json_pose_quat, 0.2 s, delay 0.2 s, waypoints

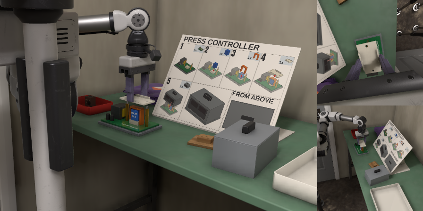R 623 64 103, 1 0 -100, -100 5 -1, 51. Base. Camera -272 -638 394, 79 55 -27, 58 -81 4
{"arm": {"position": [0.623, 0.064, 0.103], "rotation": [0.003, -0.689, 0.725, -0.005], "gripper": 0.051}, "base": [0.000, 0.000, 0.000]}

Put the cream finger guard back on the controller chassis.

{"arm": {"position": [0.623, 0.064, 0.089], "rotation": [0.002, -0.689, 0.725, -0.003], "gripper": 0.041}}
